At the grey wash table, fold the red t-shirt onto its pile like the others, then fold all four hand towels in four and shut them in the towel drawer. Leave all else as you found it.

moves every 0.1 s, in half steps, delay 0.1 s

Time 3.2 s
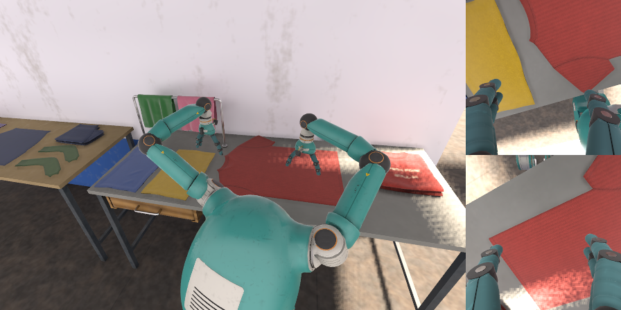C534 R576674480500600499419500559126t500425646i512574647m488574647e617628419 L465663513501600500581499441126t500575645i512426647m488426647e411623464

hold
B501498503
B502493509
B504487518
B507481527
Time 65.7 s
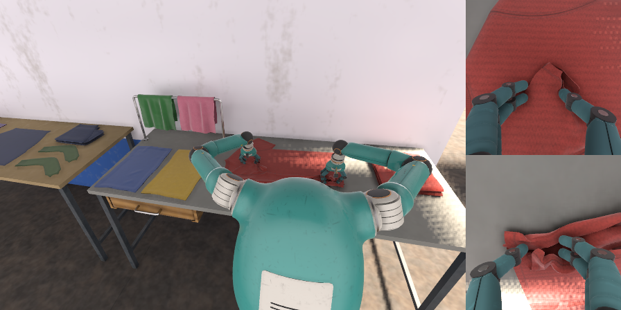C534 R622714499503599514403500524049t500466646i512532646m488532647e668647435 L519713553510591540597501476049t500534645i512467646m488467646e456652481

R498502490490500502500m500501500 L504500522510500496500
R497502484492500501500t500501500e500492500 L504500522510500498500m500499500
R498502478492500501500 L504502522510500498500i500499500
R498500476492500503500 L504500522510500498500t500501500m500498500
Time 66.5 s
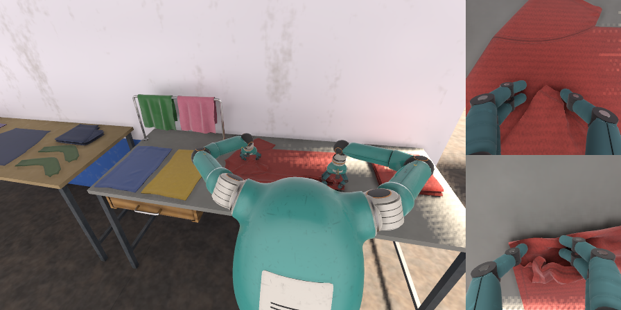C534 R620714489500600501403500524050t500466646i512533646m488533647e670646433 L521713562513584553597500476053t500536645i512465646m488465646e458655481

R497500484 L501500508
R499500492498500500500 L501500506502500500500
hold
hold
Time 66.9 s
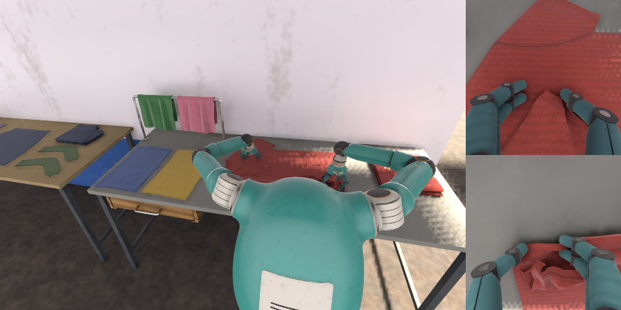C534 R620714487500600500403500524050t500466646i512533646m488533647e670646433 L521713564514583554597500476054t500536645i512465646m488465646e458655481

hold
L500498500
R500498500 L500494498498500500500t500501500i500499500
L499488496
R500496500 L497482494496500501500m500499500
R498494500 L497478492494500501500t500501500i500499500
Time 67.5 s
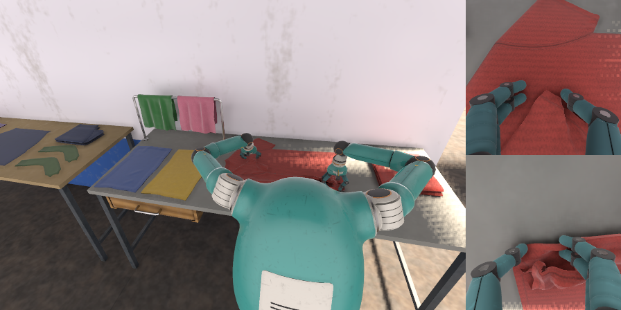C534 R620714487500600500403500524050t500466646i512533646m488533647e670646433 L521711563513584553597500476054t500536645i512465646m488465646e458654481

R498494500 L496472490492500501500t500501500i500498500m500498500
R498494498 L493472485492500503500m500499500
R498494500 L492476479490500502500t500501500m500499500
R498494500 L489484473486500502500
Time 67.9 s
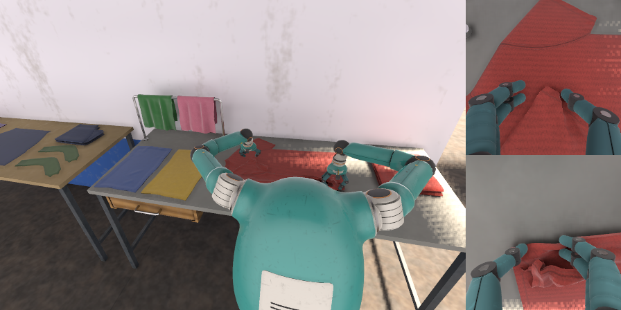C534 R620712487500600500403500524050t500466646i512533646m488533647e670645433 L520705559512587548597500476057t500537645i512463646m488464646e457650481

R498496502t500499500i500501500m500501500 L486492468485500505500
R497496505 L485498460483500505500
R495496507 L481500450481500505500t500501500m500499500
R493496509m500501500 L478500443481500505500
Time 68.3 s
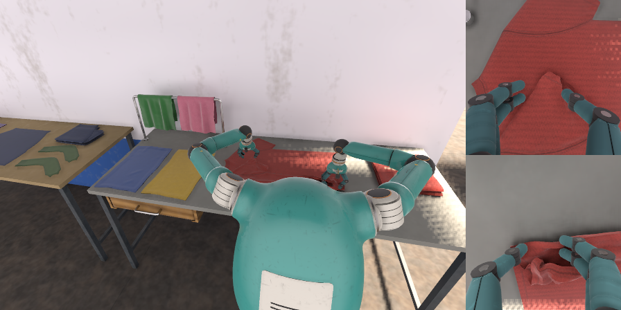C534 R619712488500600500403500524051t500465646i512533646m488533647e669645434 L516704552509592538597500476057t500538645i512463646m488463646e454647480

R494498511t500499500i500501500m500501500 L477500437478500504500
R494498511 L476500435478500504500
R494498511t500499500i500501500m500501500 L475500435479500506500i500499500
R496498511i500501500 L477498437479500506500e480482487
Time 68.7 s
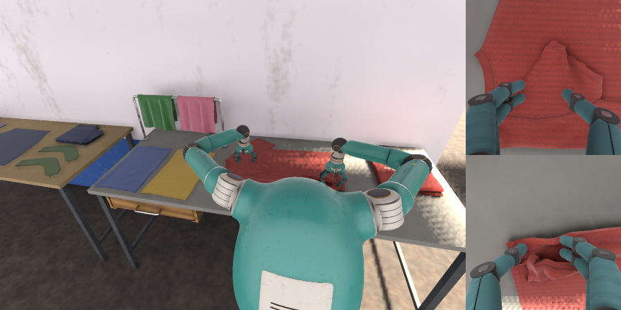C534 R618711490500600500403500524052t500465646i512534646m488534647e667645436 L511704537506597523597500475058t500538645i512463646m488463646e448645476

R496498511t500499500i500501500m500501500 L479498441481500505500
R497498509i500501500m500501500 L483500448481500505500
R499500506 L486504454480500503500
R501502504 L490510463486500502500
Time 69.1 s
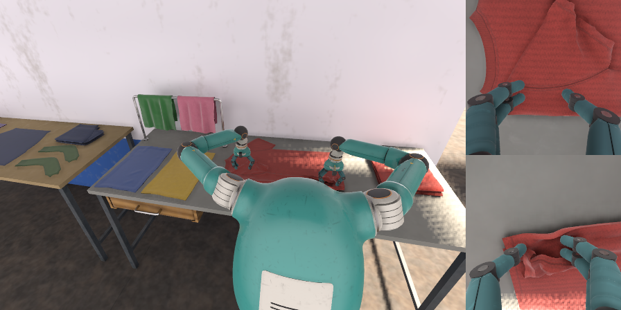C534 R617711492500600500403500524054t500464646i512535646m488535647e666645437 L506704523502600507597500475058t500538645i512463646m488463646e445642474

R500504502 L493518471490500502500
R500506502 L494524477
R500508502 L495528481496500503500
R500506500 L496526487496500503500
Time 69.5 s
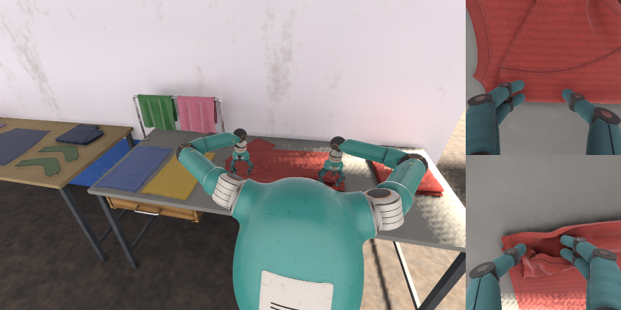C534 R617712493500600500403500524054t500464646i512535646m488535647e666646437 L505709517500600502597500475058t500538645i512463646m488463646e443644473

R500504500 L498520490496500501500
R500504500 L499514494
L500508498
hold
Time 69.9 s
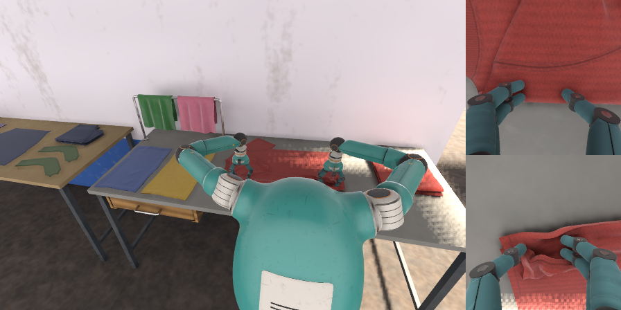C534 R617713493500600500403500524054t500464646i512535646m488535647e666646437 L504713516500600500597500475058t500538645i512463646m488463646e443645473

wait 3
R500502500 L500502500
hold
R500504500 L500502500
L502502500
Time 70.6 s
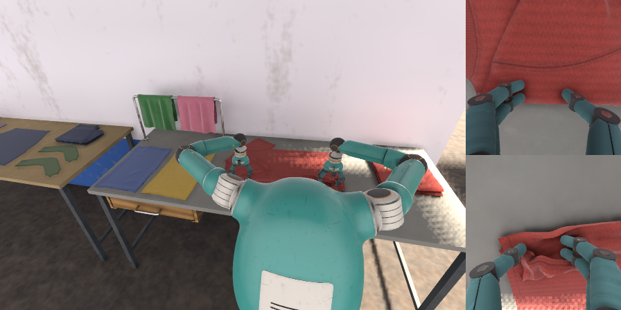C534 R617713493500600500403500524054t500464646i512535646m488535647e666647437 L504713516500600500597500475058t500538645i512463646m488463646e443645473

R500502500 L500504500
R500502500
L500502500
hold
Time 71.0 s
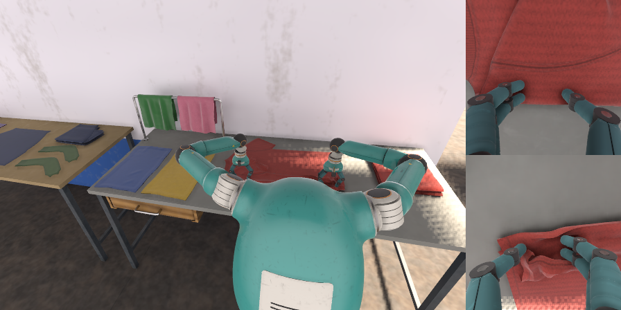C534 R617714493500600500403500524054t500464646i512535646m488535647e666647437 L504714516500600500597500475058t500538645i512463646m488463646e443646473

hold
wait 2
R499502496 L499500496
R498502490 L498502490
R497502482 L495502485
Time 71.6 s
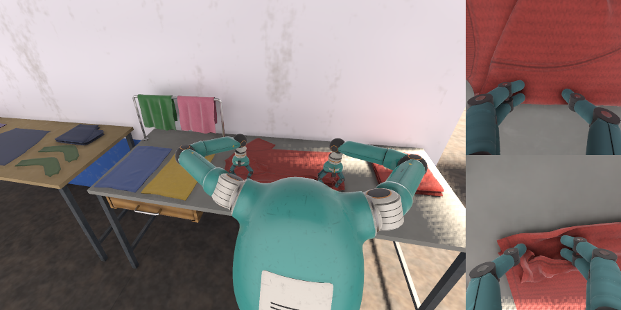C534 R617714492500600500403500524054t500464646i512535646m488535647e666647437 L504714515500600500597500475058t500538645i512463646m488463646e443646472

R494502477 L495502481
R494502475 L494502479
R494504475 L494502479
R494504475 L494502479
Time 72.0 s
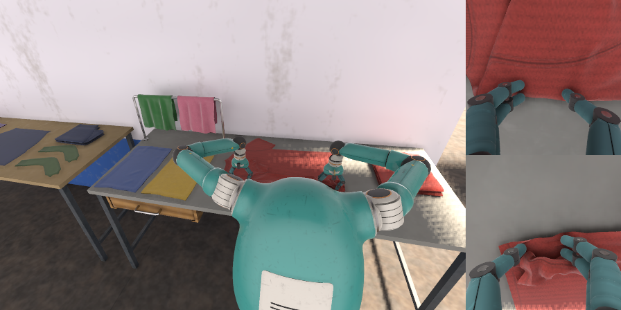C534 R615715486500600500403500524054t500464646i512535646m488535647e668647435 L503714510500600501597500476058t500538645i512463646m488463646e440645470

R494504475 L494502479
R495502481 L495504483
R496502487 L498504486
R499502492 Lt500501501
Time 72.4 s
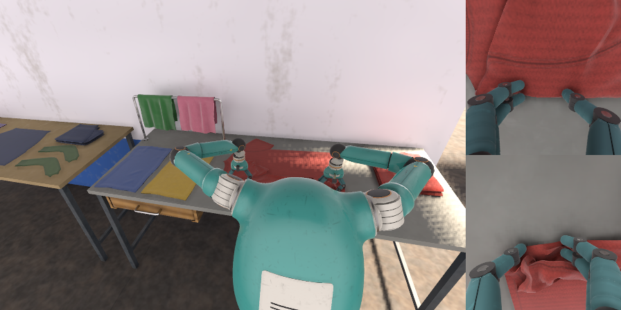C534 R614715482500600500403500524054t500464646i512535646m488535647e670647433 L502715506500600501597500476058t500538645i512462646m488463646e438644469

Li500499501
L498502498
hold
Rm500501500
L500502500
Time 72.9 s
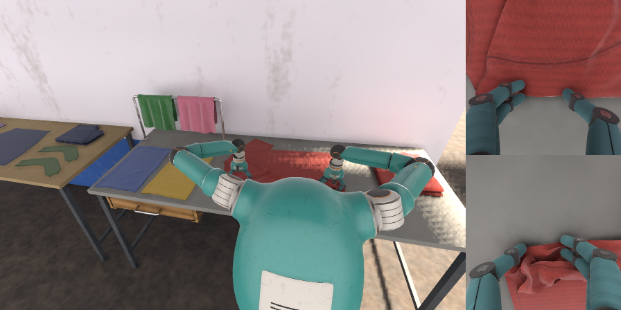C534 R615715482500600500403500524054t500464646i512535646m488536646e670647433 L502715506500600501597500475059t500539646i512463647m488463646e438644468

hold
R500498500
R500496500 Lt500500499
R498492498
R498488498
R496484499
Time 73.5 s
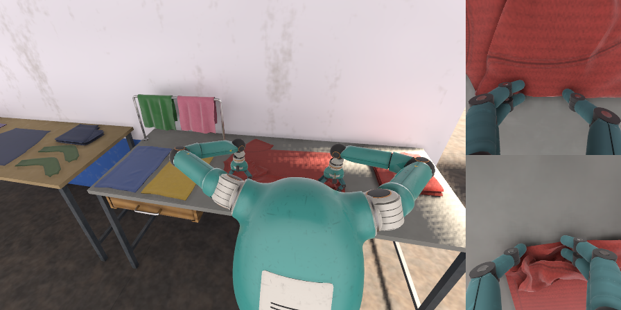C534 R614713481500600500403500524054t500464646i512535646m488536646e670647433 L502715506500600501597500475059t500539645i512463647m488463646e438644468

R494482501
R489484504
R483490507
R474496513 Li500498500
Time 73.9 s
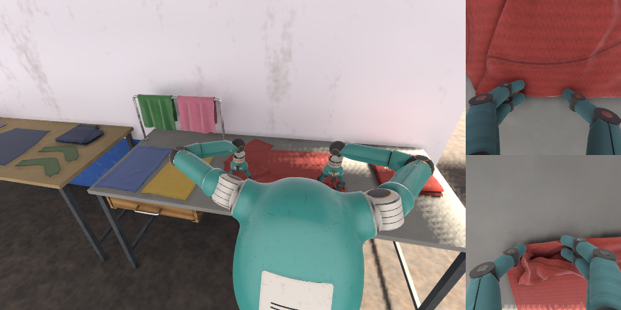C534 R611710482500600500403500524054t500464646i512535646m488536646e668645434 L502715506500600501597500475059t500539645i512462647m488463646e438644468

R465498518 Lt500500501
R459498521
R457500524
R458500526
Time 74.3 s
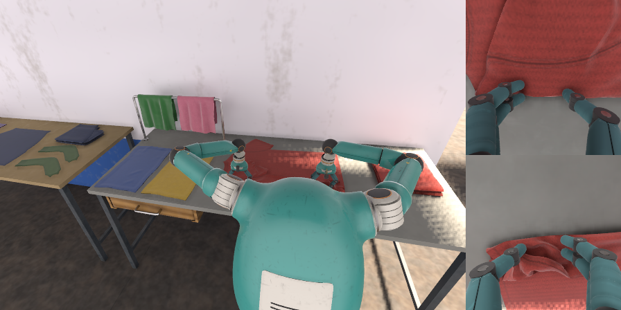C534 R603710487500600499403500524054t500464646i512535646m488536646e662647441 L502715506500600501597500475059t500539646i512462647m488463646e438644468

R462498525
R469500520
R480502514
R488504510
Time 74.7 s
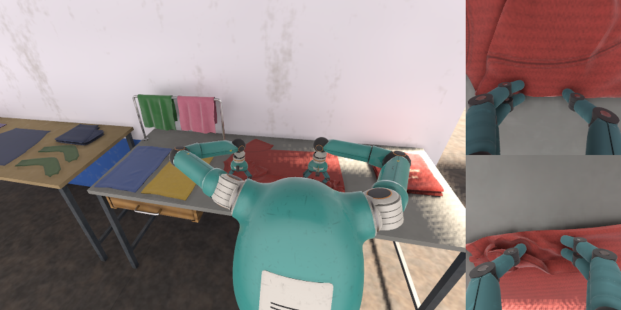C534 R596710491500600499403501524054t500464646i512535646m488536646e655648446 L502715506500600501597500475059t500539646i512462647m488463646e438644468

R491510508
R495516505
R499516504 Lt500500499
R500512502 Li500499500
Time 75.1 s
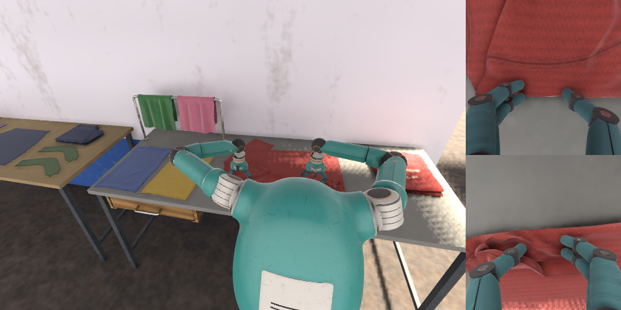C534 R595713492500600500403500524054t500464646i512535646m488536646e654650447 L502715506500600501597500475059t500539646i512462647m488463646e438644468

R500508500
R498506500
hold
hold
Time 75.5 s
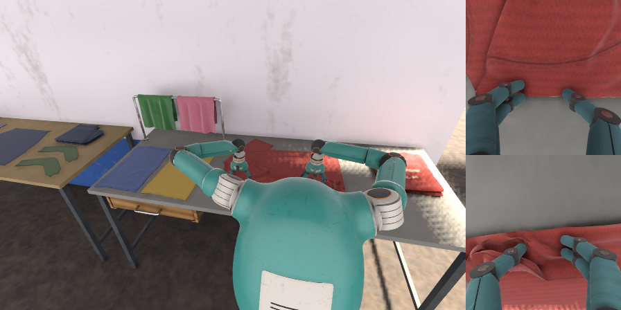C534 R595714492500600500403500524054t500464646i512535646m488535646e654650447 L502715506500600501597500475059t500539645i512462646m488463646e438644468

Rm500499500
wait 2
R500502500 L500502500t500500501
R500504500 L500504500
hold
R500502500
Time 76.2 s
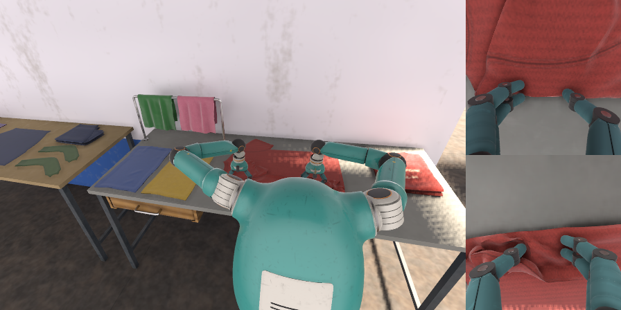C534 R595714492500600500403500524054t500464646i512535646m488535646e654651447 L502715506500600501597500475059t500539646i512462646m488463646e438644468

R500504500 L500504500
hold
R500504500
hold
Rm500501500
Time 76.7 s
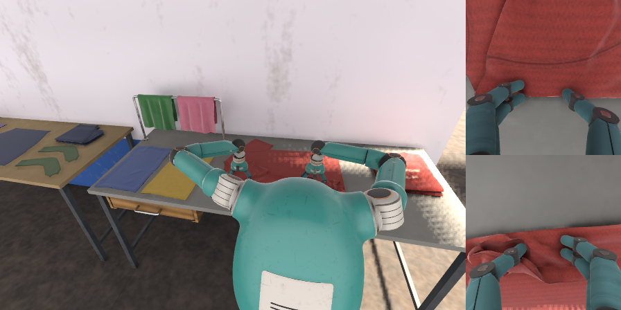C534 R595715492500600500403500524055t500463645i512536647m488536646e654651447 L502715506500600501597500475059t500539646i512462646m488463646e438644468

Rt500499499i500501500
hold
Ri500501501 Li500499501
Rt500499500
Lt500500499
hold
R500504498 L500504498
R499504494 L499504496
R498504488t500500501i500501500 L497504492
R495504481m500500501 L496504487
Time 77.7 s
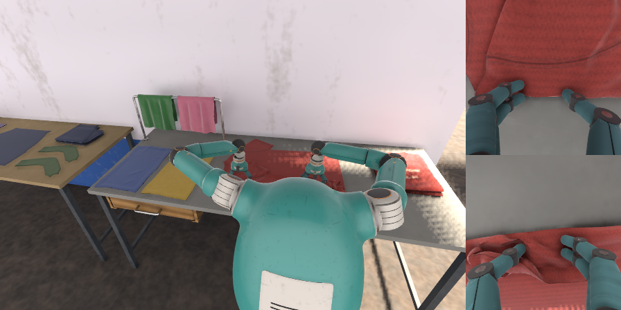C534 R595715491500600500403500524056t500463645i512536647m488536646e654651447 L502715505500600501597501475059t500539645i512462647m488463646e437644468

R494504477 L495504483
R494504475 L495504483
R496504476 L495504483
R496504476 L497504482
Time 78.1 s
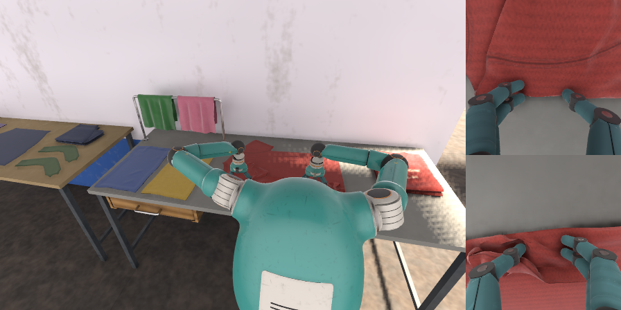C534 R593715486500600500403500524056t500463646i512536647m488536647e656651446 L501715501500600501597501475059t500539645i512462647m488463646e436643466

R496506474 L497504482
R494506475m500499500 L497504482
R496504478 L497504484
R497504484 L496504489t500500501
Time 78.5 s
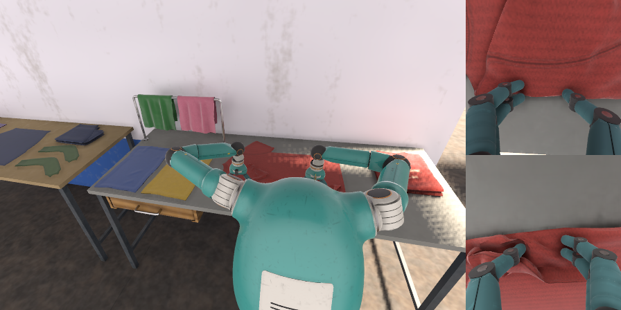C534 R592715481500600500403500524055t500463646i512536647m488535647e657652445 L500715498500600501597501475059t500539645i512462647m488463646e434642465

R498504490
L499504496
Li500499500
Rt500501500m500500499
Rt500501499 Lt500501500
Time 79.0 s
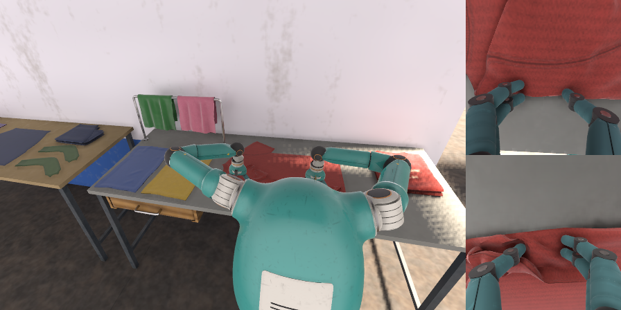C534 R592715480500600500403500524055t500463646i512536647m488535646e657652444 L500715498500600501597500475059t500538646i512462647m488463646e434642465

R499504496i500499500 L499506496
R499504492 L499504492
R498504486 L496504487i500500501
R496504476 L494504479i500500501
R493504471t500499501m500501501 L493504473i500500501
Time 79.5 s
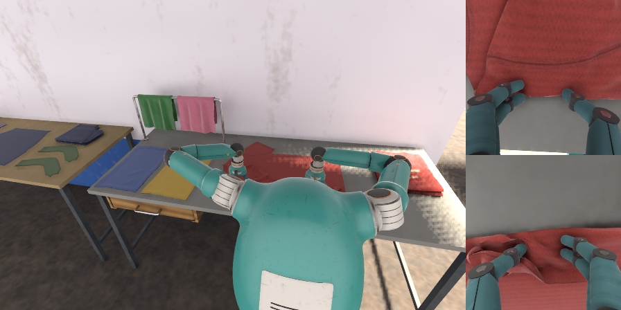C534 R591715478500600500403500524054t500464645i512535647m488535646e658652444 L499715496500600501597500475059t500539646i512462647m488463646e433641463

R492504467 L493504471i500500499
R494504467 L493504469i500499500
R494504467 L493504469t500501499
R492504465i500501500 L493504469
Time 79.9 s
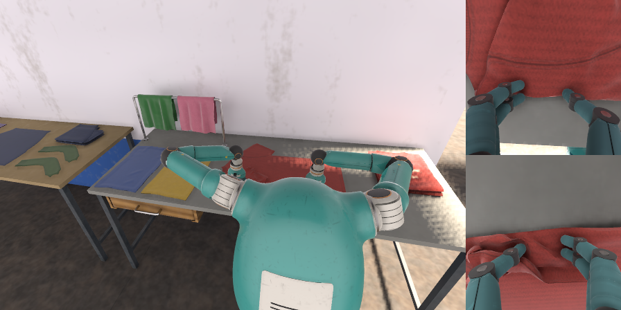C534 R590715471500600500403500524055t500463646i512535647m488536647e659652443 L498715489500600501597500475059t500539645i512462646m488463646e430639460

R492504465 L493504469
R492504465 L493504471
R492504465 L493504471
R492504467 L493504469t500500501i500500501
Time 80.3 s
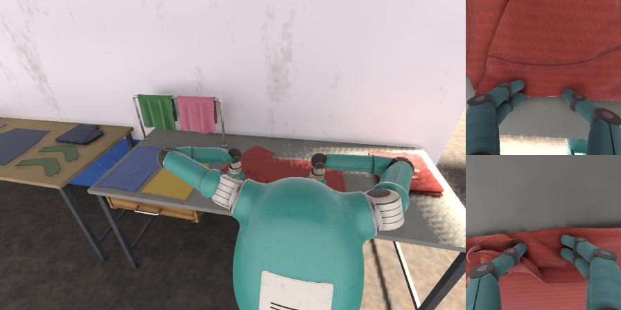C534 R588715464500600500403500524055t500463646i512536647m488536647e659653442 L496715483500600501597500475060t500540645i512462646m488463646e428637457

R493504469 L493504471
R493504473 L496504476t500499501
R497504480 L497504482
R498504490t500500499i500499500 L498504490
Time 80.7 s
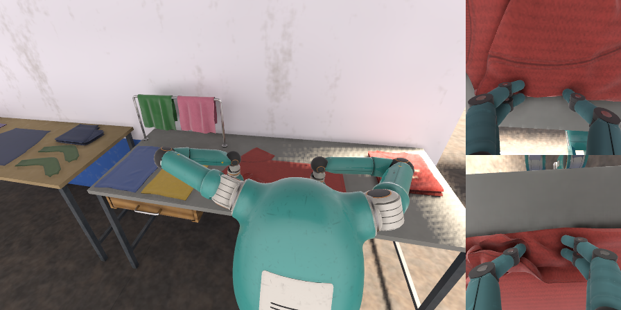C534 R587715458500600500403500524055t500463646i512536646m488536647e659654442 L495715478500600501597500475059t500539646i512462647m488463646e426636455

hold
Rm500500501
Li500499500
hold
Rt500500501 L500504498
Lt500501500i500499501
R501500496m500499500 L500500498
R501496496 L500498498
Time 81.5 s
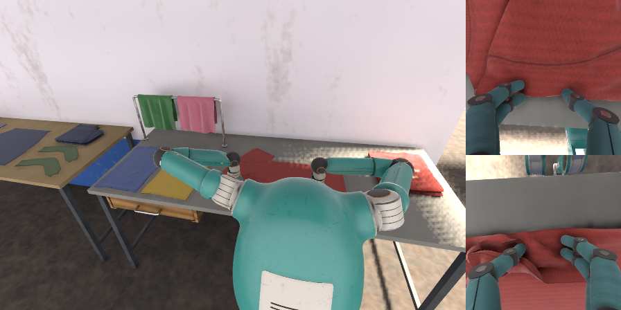C534 R586715458500600500403500524055t500463646i512535646m488535647e659654442 L495715477500600501597500475059t500539646i512462646m488463646e426635455

R500492498t500501500i500499500 L500494500
R500488500m500499499 L500490500
R500484500t500503499i500498500m500497499 L500488500
R502482500t500506499i500496500m500495499 L500484502
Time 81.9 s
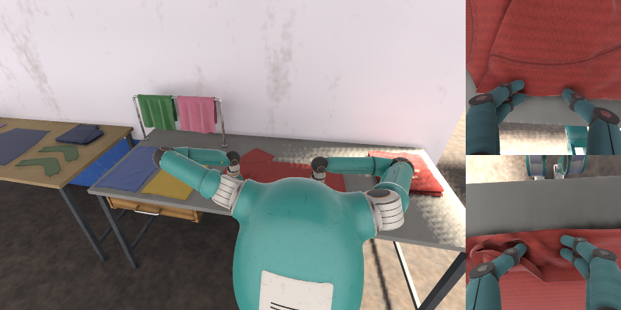C534 R587713457500600500403500524053t500464646i512535646m488534647e659653442 L495713477500600500597500476060t500539646i512461647m488463646e426634454

R502482498t500508499i500494499m500494499 L500482502i500501499
R503482495t500499500i500499500m500501500 L500482502
R503486495t500498501m500502501 L501482504m500499501
R505492495 L503482506500498500500i500499500m500499500
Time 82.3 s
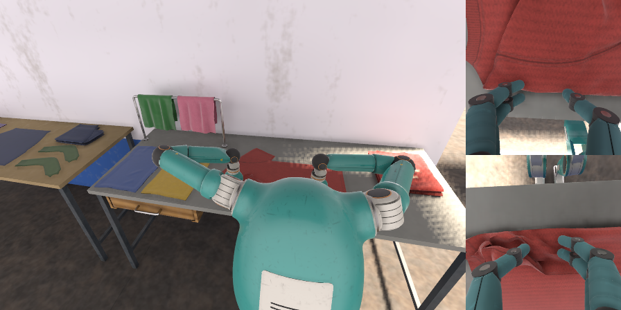C534 R587709457500600500403500524045t500468645i512531646m488531646e660650442 L495709477500600500597500475059t500539646i512462647m488463646e426632454

R510496490t500500501i500500501m500500501 L503482508500494500500t500501500m500499500
R518496487t500501500i500499500m500499500 L506482511500492500500
R526498483t500502500i500498500m500498500 L509482517500492500500i500499500m500499500
R531500480t500506499i500495499m500495499 L510484523498492500500i500499500m500499500
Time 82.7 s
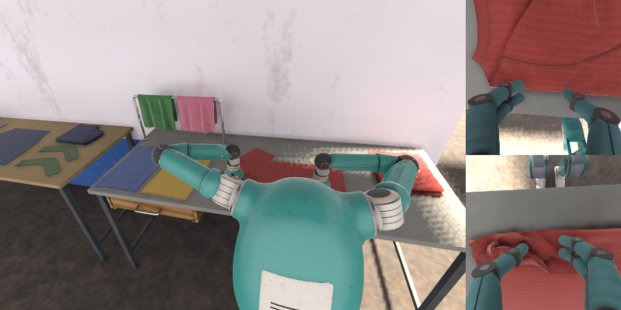C534 R591707454500600500403500524047t500468646i512531647m488532647e664649439 L496705480500600500598500481061t500540646i512462647m488462647e427632455

R535500480t500502500i500498500m500498500 L511486527498492500500t500501500i500498500m500498500
R537498479t500506499i500496499m500495499 L513486528500492500500
R535500482t500501500i500499500m500499500 L515486528500492500500t500502500
R533500482t500499500 L513486530500492500500t500501500
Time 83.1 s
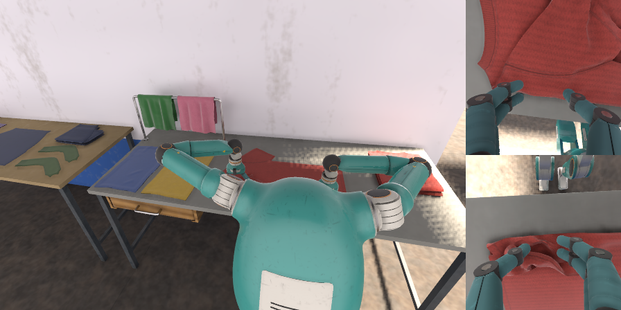C534 R598707450500600500403500524039t500472645i512528646m488528646e671647431 L499702485500600500599500486063t500540646i512460647m488460647e430634459

R530502485t500499500i500499500m500499500 L514486534500490500500t500502500i500498500m500498500
R526506485m500499500 L513486538500488500500
R524514488t500502500 L515488542500486500500t500502500i500498500m500498500
R523520490t500506499i500497499m500496499 L516488546500484500500
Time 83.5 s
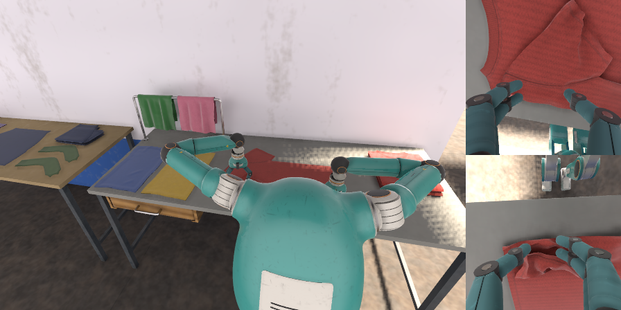C534 R604708446500600500403500524039t500471645i512527646m488527646e676646425 L502699493500600499600500494066t500542646i512459647m488459647e434637464

R519520491t500501500i500499500m500499500 L516488548500484500500t500502500i500498500m500498500
R513516494t500505499i500496500m500496500 L516490548500484500500e529504527
R510514500t500501500i500500501m500500501 L516492546502484500500i500499500m500499500
R508510511t500499501 L515494542502484500500
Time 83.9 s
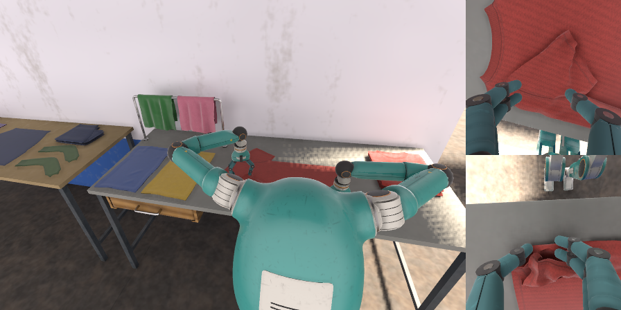C534 R608713445500600500403500524031t500476645i512525646m488524646e678647421 L506696505500600499600500508069t500544646i512457647m488457647e439638470

R508506521t500497501 L515496540500484500500
R509502529 L515496542500484502500
R509500531m500501500 L513498540502484502500
R509500531t500499500 L513500540502484500500
